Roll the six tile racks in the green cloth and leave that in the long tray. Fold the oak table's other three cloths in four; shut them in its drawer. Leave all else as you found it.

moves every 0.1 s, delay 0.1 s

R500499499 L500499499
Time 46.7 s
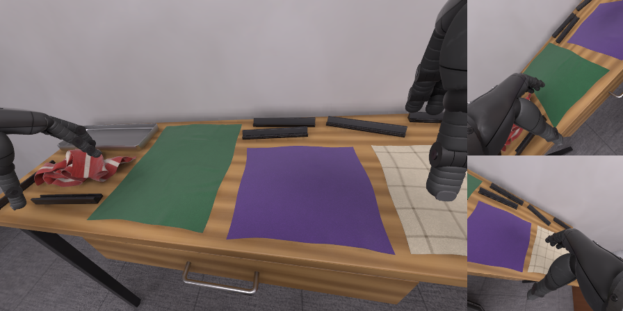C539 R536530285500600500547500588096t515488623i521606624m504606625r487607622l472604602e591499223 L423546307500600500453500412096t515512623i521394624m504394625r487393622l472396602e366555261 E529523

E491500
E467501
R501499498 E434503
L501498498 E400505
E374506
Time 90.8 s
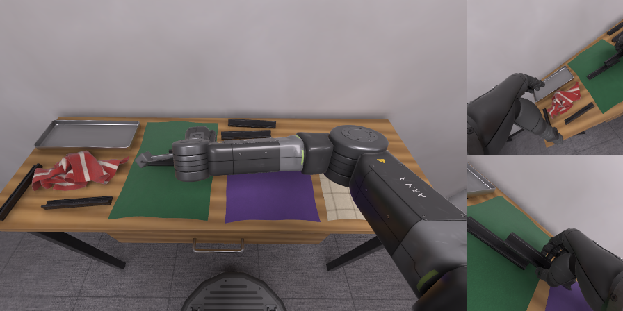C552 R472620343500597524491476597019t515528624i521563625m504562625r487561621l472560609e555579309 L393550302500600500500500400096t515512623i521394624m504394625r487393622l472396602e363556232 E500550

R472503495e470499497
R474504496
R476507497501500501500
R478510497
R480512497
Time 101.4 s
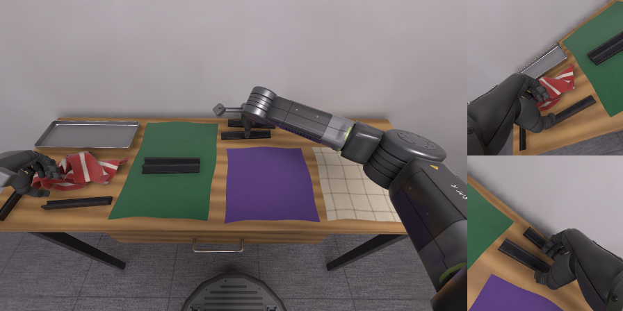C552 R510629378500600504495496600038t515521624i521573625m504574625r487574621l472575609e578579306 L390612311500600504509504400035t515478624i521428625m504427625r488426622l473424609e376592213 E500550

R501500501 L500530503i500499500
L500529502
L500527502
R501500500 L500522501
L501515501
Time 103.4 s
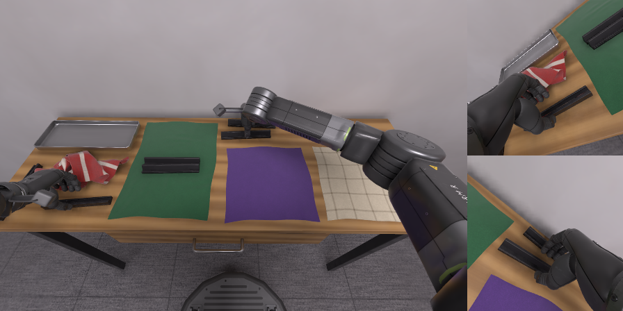C552 R510630378500600504494496600038t515521624i521573625m504574625r487574621l472575609e578579306 L389630312500600504509504401037t515479624i521427625m504427625r488426622l473424609e380597210 E500550

R501505500 L501505500498500500500
R501505499500499500500 L501505500
R501505500500499500500 L501505500498500500500
R501506500 L500505500
R501505500 L500505500
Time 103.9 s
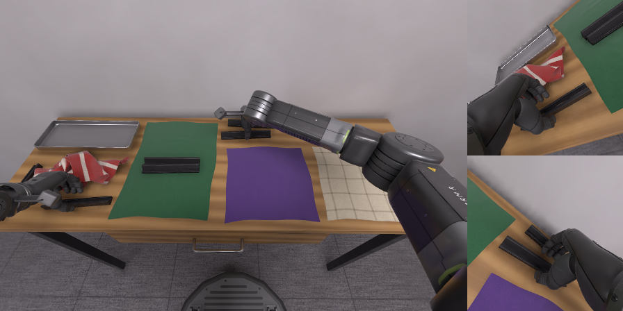C552 R510633378500600505493496600038t515521624i521573625m504574625r487574621l472575609e578581306 L389633312500600501509501400037t515479624i521427625m504427625r488426622l473424609e379597211 E500550

R501505500 L501505500499500500500
R500504500 L501504500
R501504499 L501504500
R501503499 L501503500
R501502499 L501502499
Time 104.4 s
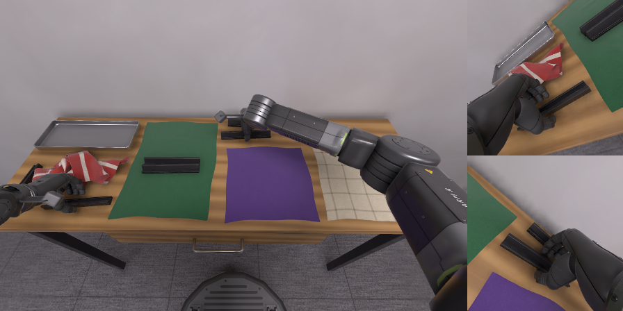C552 R511635378500600505493495600038t515521624i521573625m504574625r487574621l472575609e577582305 L389636312500600500509500400037t515479624i521427625m504427625r488426622l473424609e380598212 E500550

R501501500 L501501499
hold
R501500500500499500500 L500500500
hold
L501499500
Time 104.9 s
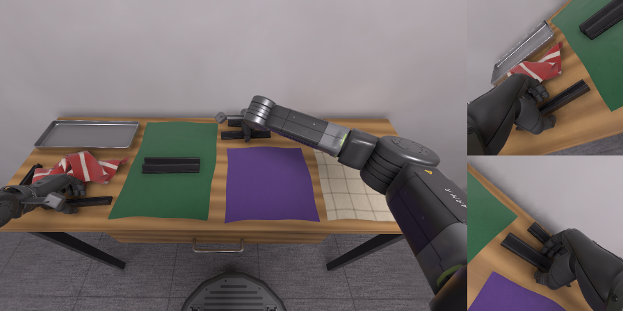C552 R510636378500600505492495600038t515521624i521573625m504574625r487574621l472575609e577582305 L389636312500600500509500400037t515479624i521427625m504427625r488426622l473424609e380598211 E500550

hold
Rt501501500i500499500m500499500r500499500l500499500 Lm500501500r500501500l500501500
Rt500505500i500496500m500495500r500495500l500495500 Lt500496500i500504500m500505500r500505500l500505500
Lr500505500l500505500
Rt500505500i500495500m500495500r500495500l501495500 Lt500496500i500504500m500505500r500505500l500505500
Rt500504500i500496500m500495500r500495500l501495500 Lt500497500i500504500m500505500r500505500l500505500
Rt500504500i500496500m500495500r500495500l500495500 Lt500497500i500504500m500505500r500505500l500505500
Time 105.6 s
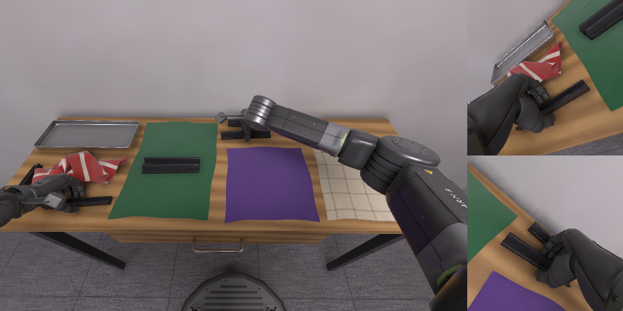C552 R511636378500600504492496600028t515525624i521568625m504568625r487568621l472570609e577582305 L389636312500600500509500400028t515475624i521431625m504433625r488432622l472430609e380598212 E500550

Rt500505500i500495500m500495500r500495500l500495500 Lt500497500i500504500m500505500r500505500l500505500
Rt500505500i500495500m500495500r500495500l500495500 Lt500496500i500504500m500505500r500505500l500505500
Rt500501500i500495500m500497500r500495500l500495500 Lt500501500i500504500m500500499r500505500l500505500
Rt500506498i500498499m501499499r500496500 Li500505500m500499499r500506500l500505500
Rt501513496i500496498m501498498r500499500 Li500505500m500499500r500500499l500505500
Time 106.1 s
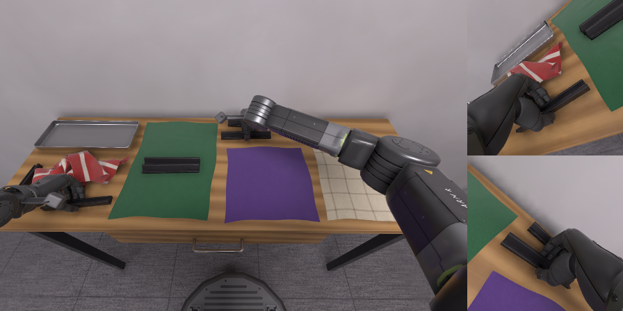C552 R511636378500600505492495600021t515527625i521563626m503562626r487561622l472561609e577582305 L389636312500600500509500400022t515474625i521437625m504437625r487439622l472438609e380598212 E500550

Rt502519494i500493497m500497498r501498499 Lt500494499i500501499m500501500r500501499l500502500
Rm500496499r501497499 Lt500486497i500502498m500503499r500501499
Ri499491498 Lt501480495i499506497m500505498
Rt500516496 Li499509497
Lr501503499
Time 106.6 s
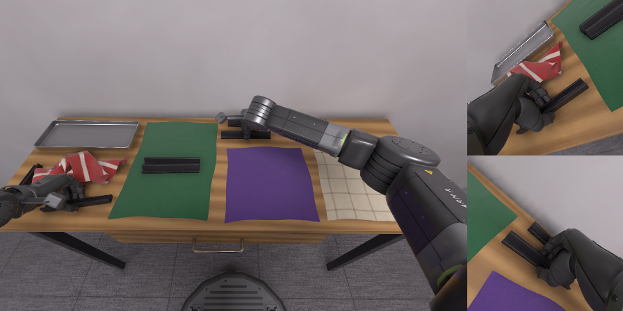C552 R511636378500600505492495600019t516529624i521564625m504563625r488561622l472560609e577582305 L389636312500600500509500400019t516471624i521437625m504437625r487440621l472441609e380598211 E500550

Lm500505499
hold
Li500510497
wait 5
R501501500e500497501
hold
hold
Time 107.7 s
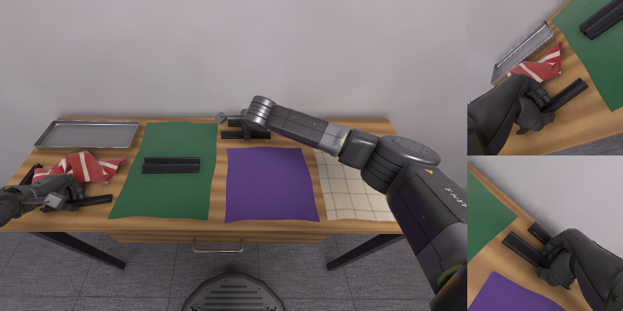C552 R510636378500600505492495600019t515529624i520563625m504563625r488561622l472560609e577581306 L389636312500600500509500400019t516472624i521437625m504438625r488440621l472441609e380598212 E500550

hold
L501495499t499484495r500502499
L501491499
L501485499501501500500
L503482499502502500500
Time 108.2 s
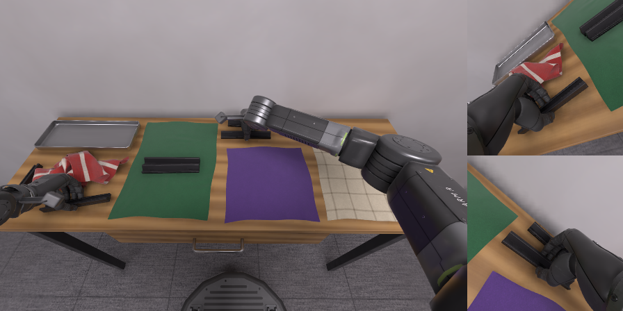C552 R511636378500600505492495600019t515529624i520563625m504563625r488561622l472560609e577581306 L389634312500600500509500400019t515471624i521437625m504438626r488441621l472441609e379597211 E500550

L508481500502502500500
L516482502502502500500
L530483506504504500500m501506497r500500501
L543484508505505501500
L554486511505506501500
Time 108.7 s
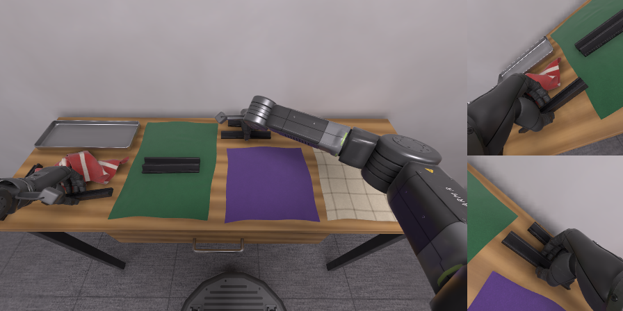C552 R511636378500600505492495600019t515529624i520563625m504563625r488561622l472560609e577581306 L399626314500600506504506400019t515471624i521437625m504437625r488441621l472441609e379597214 E500550

L557488513505505501500r500501500
L553492513505504500500
L547496512505503500500
L542499512505503500500
L539501513504502500500t501485496i500509498r500502499
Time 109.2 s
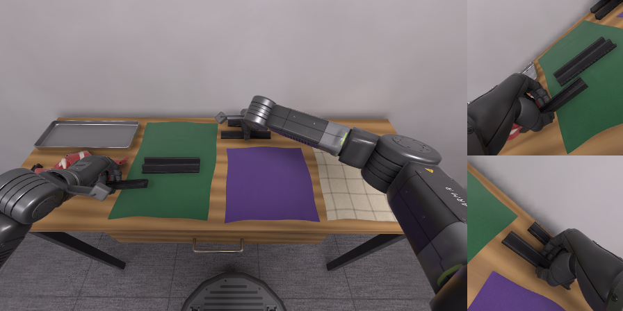C552 R510636378500600505492495600019t515529624i520563625m504563625r488561622l472560609e577581306 L423623320499599514497514401019t515471624i521437625m504437625r488441621l472441609e381603228 E500550

L538503514505502500500
Rt499516495i500492497r500496498 L537505515505502500500
L535506514504502500500r499500500
L532506514504501500500
L529507513504501500500
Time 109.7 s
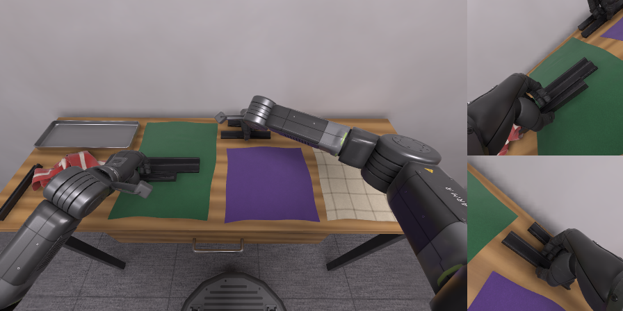C552 R510636378500600504492496600019t515529624i521563625m504563625r487561621l472560609e577581306 L439625327499598521494521402019t515472624i521437625m504438625r487442621l472441609e391614238 E500550

L526507512
L520507510502501500500
L515507508
L510507507501500500500
L507507505
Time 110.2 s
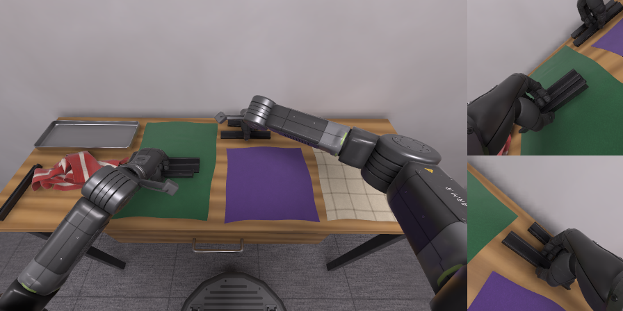C552 R510636378500600504492496600019t515529624i521563625m504563625r487561621l472560609e577581305 L448629333499597524493524403019t515472624i521437625m504438625r487442621l472441609e399619243 E500550

L504506503
L502505501
hold
hold
hold
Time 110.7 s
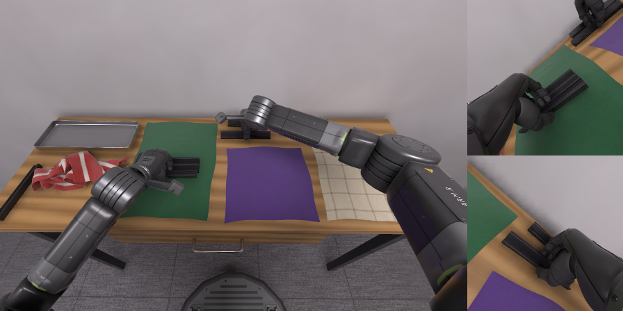C552 R510636378500600504492496600019t515529624i521563625m504563625r487561621l472560609e577581306 L449631334499597524493524403019t515472624i521437625m504438625r487442621l472441609e401620243 E500550

L501499500
hold
L501500500
L500501500
L500503500
L500503500
L501503500
L501503500
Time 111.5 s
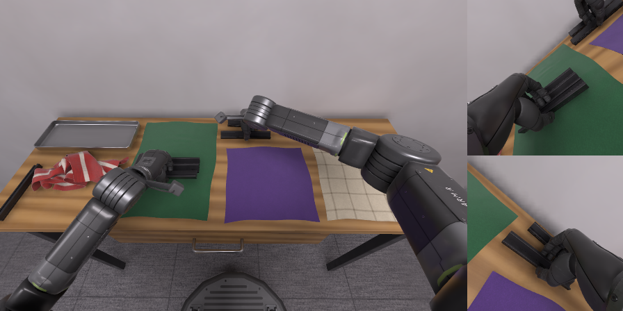C552 R510636378500600504492496600019t515529624i521563625m504563625r487561621l472560609e577581306 L449633334499597524493524403019t515472624i521437626m504438625r487442621l472441609e401620242 E500550

L501503500501499500500
R501499500500500500500 L501499500500500500500
L501497500500500500500t501483495i499510497m500505499r501501500
Lt502486496m500506498l500501500
Lm500507497l500502500
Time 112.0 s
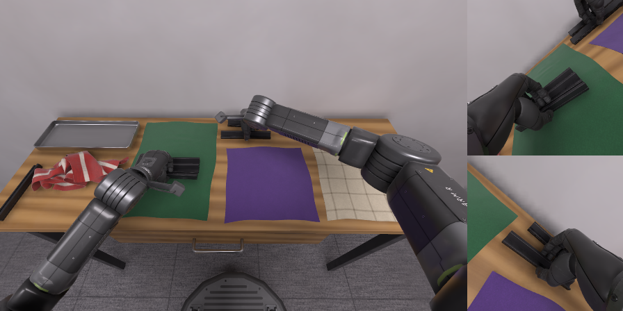C552 R510636378500600504492496600019t515529624i521563625m504563625r487561621l472560609e577581305 L449633334499597524494524403014t514467623i521439625m504437626r488442621l472441609e401621242 E500550

R500499499 Li500510497m500508497
hold
hold
Lt501494499i499504499m500503499
Lt499500500i499500500m500499500
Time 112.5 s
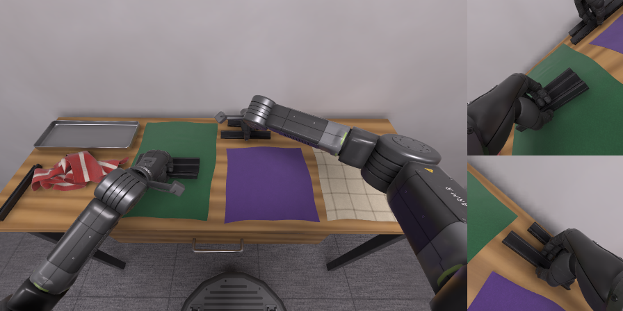C552 R510636378500600504492496600019t515529624i521564625m504563625r487561621l472560609e577581305 L449633334499597524494524403014t515467623i521439626m504438626r488442621l472443609e401621242 E500550

Lt500501500i500499500r500499500l500498500
Lt500502500i500498500m500498500r500498500l500497500
Lt500502500i500497500m500497500r500497500l500497500
Lt500503500i500496500m500496500r500496500l500496500
Lt500504500i500494499m500495499r500491500l500491500
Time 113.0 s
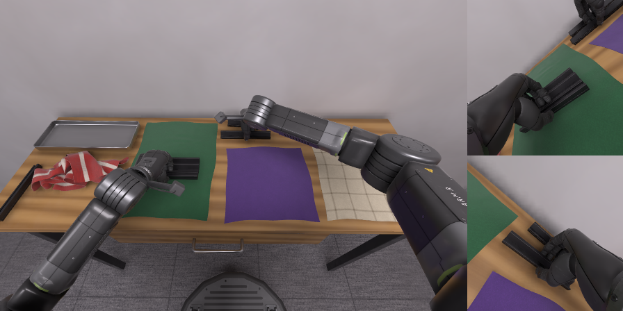C552 R510636378500600504492496600019t515529624i521564625m504563625r487561621l472560609e577581305 L449633334499597524494524403019t514470624i521436626m504435626r488440621l472440609e401621242 E500550

Lt500504501i500495500l500491500
Lt501503501i500497500m500498500r500494501l500492500
Lt501502500
hold
Lt500501500m500501500
hold
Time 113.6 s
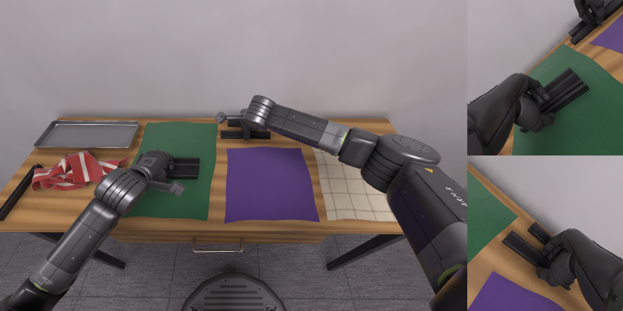C552 R510636378500600504492496600019t515529624i521564625m504563625r487561621l472560609e577581305 L449633334499597524494524403029t515475624i521431625m504431626r488431622l472428609e401621242 E500550

hold
L500496499t500503500i500497500m500497500r500497500l501497500
L500493499501500499500t500504500m500496500
L500487498501500498500t500503500i500497500
L499484497500499498500l500499500
L494480496498497498500
Rt498515495i501492498m500496498 L486478495497495499500
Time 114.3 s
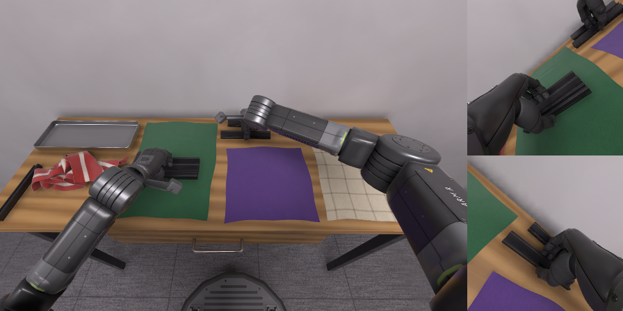C552 R510636378500600504492496600019t515529624i521564625m504563625r487561621l472560609e577581305 L449629333501597525495525403036t515478624i521428625m504427626r488428622l473425609e400620243 E500550

L472475493496490499500
L461475491495486500500
L453477490494483500500
L450481490494482500500
L451486491495482500500
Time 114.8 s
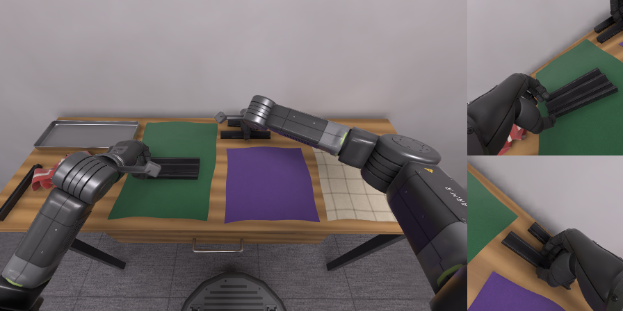C552 R510636378500600504492496600019t515529624i522563625m504562625r487561621l472560609e577581305 L432618330498599517515517403036t515479624i521428625m504427626r488428622l473425609e394616245 E500550

L454491492496483500500
L456494493497483499500
L457495493497483499500
L457496493498483499500
L457497494498483500500e491493494
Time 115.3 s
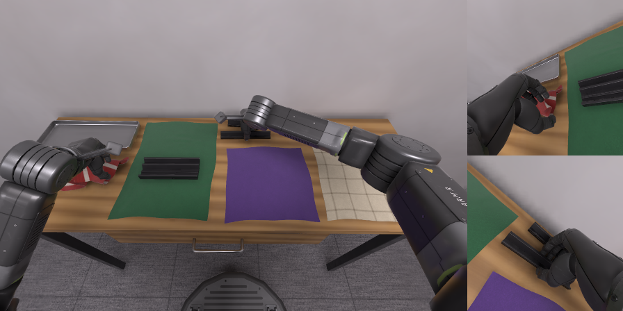C552 R510636378500600504492496600019t515529624i522563625m504562625r487561621l472560609e577581305 L410615326496599510542511410036t515479624i521428625m504427626r488428622l473425609e390613241 E500550

Rt500516496i499493498 L456497495498482500500e491493496
L456496495497481499500e493494499
L456496495498481499500e495494499
L458497495498482499500
L459498495499482500500
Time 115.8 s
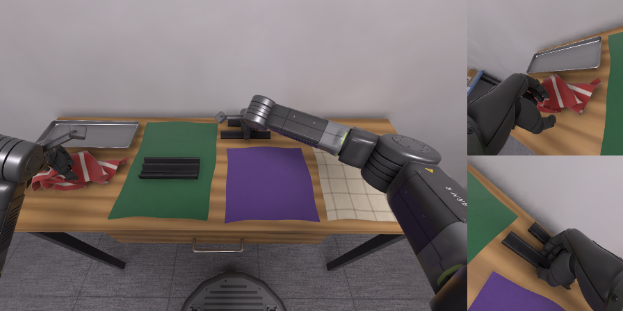C552 R510636378500600504492496600019t515529624i521563625m504562625r487561621l472560609e577581305 L389614324496600505568507427036t515479624i521428625m504427626r488428622l473425609e387610240 E500550

L460498496499483500500
L462497496499483500500
L464498497499484499500
L466498497499484499500
L467500497499485499500
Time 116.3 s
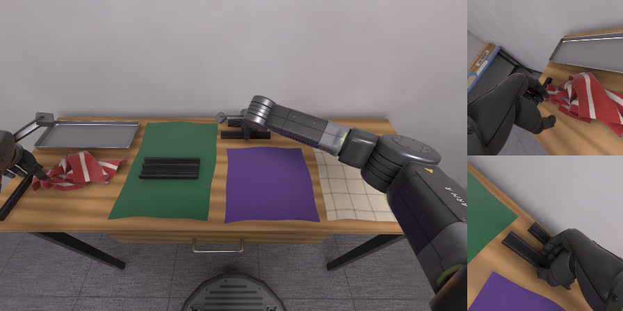C552 R510636378500600504492496600019t515529624i521563625m504562625r487561621l472560609e577581305 L370614322497600502585504448036t515479624i521428625m504427626r488428622l473425609e385608242 E500550

L469503497500485500500
L471506497500486500500
L472509497500486499500
L473513498500486499500
L475516498500487499500e499499503
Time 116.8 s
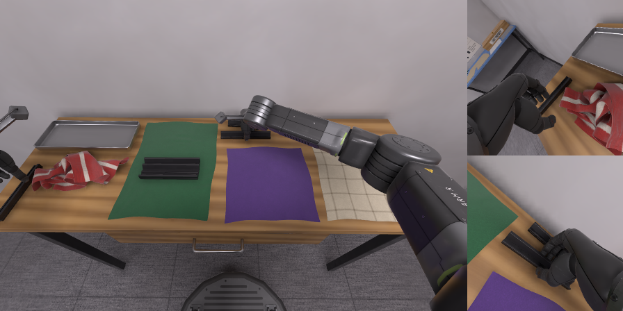C552 R510636378500600504492496600019t515529624i521563625m504562625r487561621l472560609e577581305 L355617321499600501595502470036t515479624i521428625m504427626r488428622l473425609e385607244 E500550

L476518498500487500500
L477519498500487500500
L478520498500488500500
L483517499500490500500
L488513499500492500500
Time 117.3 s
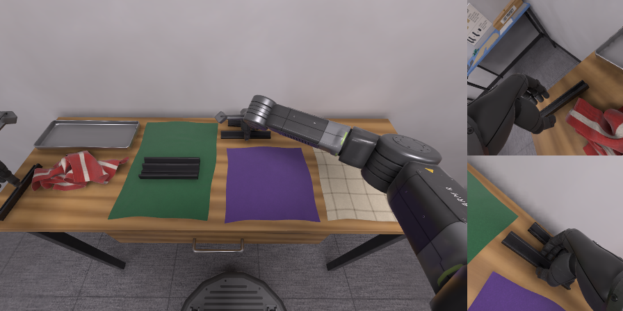C552 R510636378500600504492496600019t515529624i521563625m504562625r487561621l472560609e577581305 L343626320500600500600500491036t515479624i521428625m504427626r488428622l473425609e386607246 E500550

L494506499
hold
hold
hold
R501496499 L501499500
R501491499 L501500500
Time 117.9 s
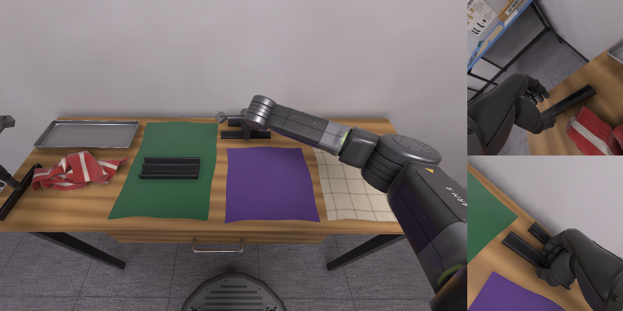C552 R510636378500600504492496600019t515529624i521563625m504562625r487561621l472560609e577581305 L341629320500600500600500496036t515479624i521428625m504427626r488428622l473425609e386607247 E500550

R501485498 L501502500
R500482497500501500500 L501502499
R497481494 L501502499
R494482492 L501501499
R484483486 L501501499
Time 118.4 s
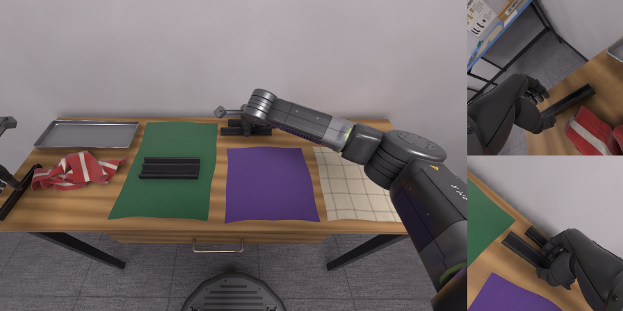C553 R510629377500600504493496600019t515529624i521563625m504562625r487561621l472560609e578578306 L341630320500600500600500496036t515479624i521428625m504427626r488428622l473425609e387608247 E500550

R473483481 L502501499
R461484474500499500500t501516495i500492497m500497499e479495507
R455485471e473496507 L501500500
R452488468e468497507 L500500500
R452490469
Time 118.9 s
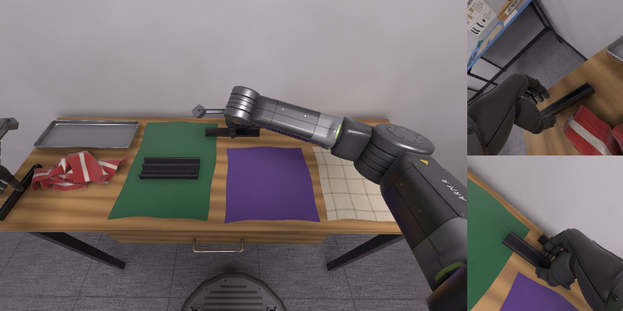C552 R494622366500600504492496600019t516529624i522564625m504562625r487561621l472560609e568577309 L341631320500600500600500496036t515479624i521428625m504427626r488428622l473425609e387608247 E500550

R457493471 L501500499
R462496475 L502499499500500500500
R467498477 L502499499
R470500479 L501499499
R471500480e474496500 L501500499
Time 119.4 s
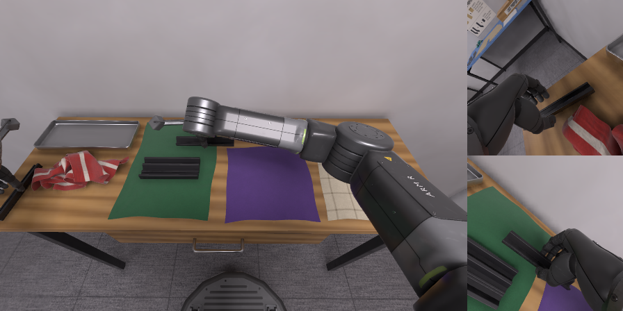C553 R475620354500600504492496600019t516529624i522564625m504563625r487561621l472560609e553578309 L341632320500600500600500496036t515479624i521428625m504427626r488428622l473425609e387608247 E500550

R472501481e474488502
R473502482e474489501 L501500499
R474504482e474496497
R475505483
R476506483 L501499499
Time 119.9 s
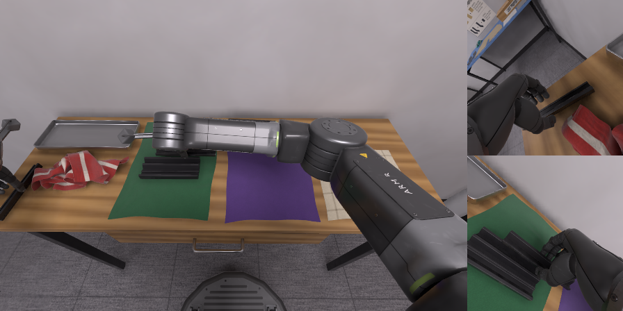C552 R461622346500600504492496600019t516529624i522564625m504563625r487561621l472560609e542575309 L341633320500600500600500496036t515479624i521428625m504427626r488428622l473425609e388608247 E500550

R478509484 L501500499
R480510485
R484509489
R489507492
R495504495
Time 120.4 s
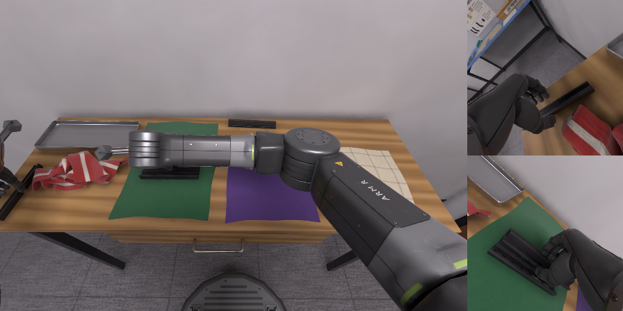C552 R451627339500600504492496600019t516529624i522564625m504563625r487561621l472560609e533578306 L341633320500600500600500496036t515479624i521428625m504427626r488428622l473425609e388609247 E500550

hold
hold
L501499499
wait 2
Rt499515496r501496498
R501498500
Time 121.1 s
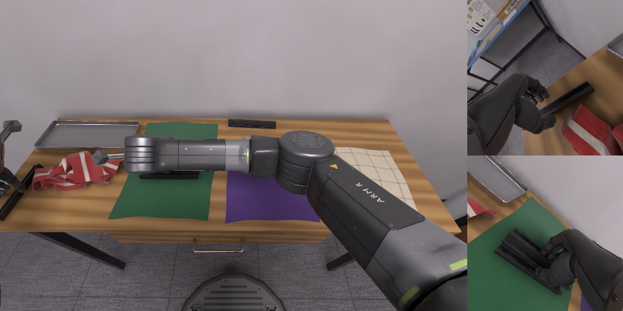C552 R450628338500600504492496600019t516529624i522564625m504563625r487561621l472560609e532579306 L341633320500600500600500496036t515479624i521428625m504427626r488428622l473425609e388609247 E500550

hold
hold
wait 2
R501499499501500500500 L501499500
R501500499 L501500500
R501502499 L501501500
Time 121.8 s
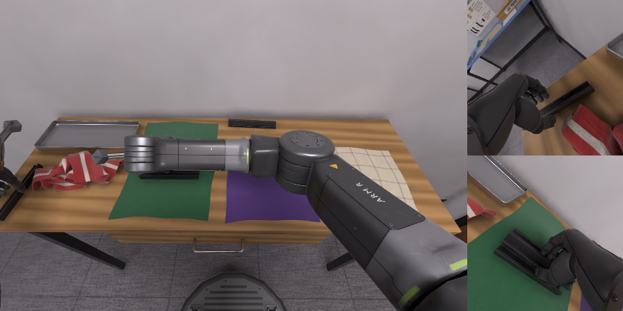C552 R450628339500600505492495600019t516529624i522563625m504562625r488560621l472560609e532579306 L341633320500600500600500496036t515479624i521428625m504427626r488428622l473425609e388609247 E500550

R500503499 L501502499
R500503499 L501503499
R500502499t499516495i499492498r500498499 L501503499
R501502499 L500503499
R501503499 L500502499
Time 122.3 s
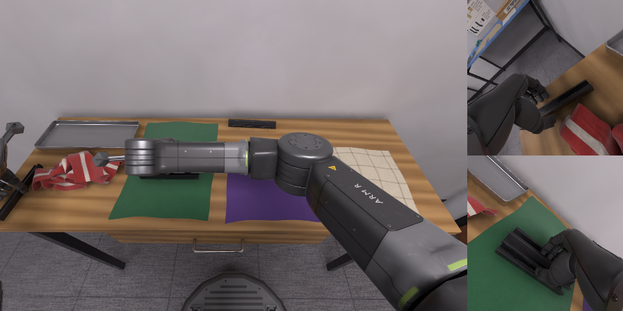C552 R450629339500600505492495600019t515529624i521564625m504563625r488561621l472560609e532580305 L341635320500600500600500496036t515479624i521428625m504427626r488428622l473425609e388609246 E500550

R501503499 L501502499
L501501500
R501500499
hold
hold
Rt500508498i500496499m500498500r500499499 Lt500495500i500505500m500505500r500506500l500505500
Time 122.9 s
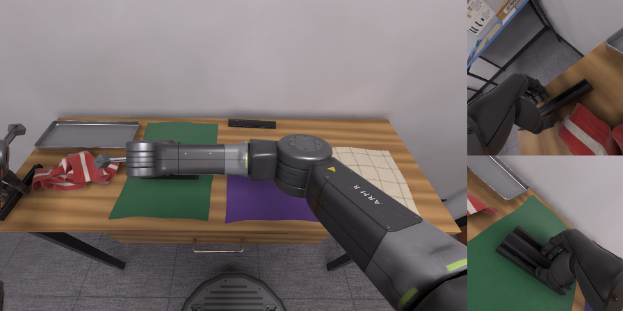C552 R450631338500600505492495600019t515529624i521564625m504563625r488561621l472560609e532580305 L341636321500600500600500496036t515479624i521428625m504427626r488428622l473425609e389610246 E500550

Rt500499500i500499500m500499500r500499500
Ri500501500m500501500r500501500l500501500 Lt500495500i500505500m500506500r500506500l500505500
Rt500499500i500502500m500502500r500502500l500502500 Lt500496500i500505500m500506500r500506500l500505500
Rt500499500i500503500m500503500r500503500l500503500 Lt500496500i500505500m500506500r500506500l500505500
Rt500498500i500503500m500503500r500503500l500504500 Lt500496500i500505500m500506500r500506500l500505500
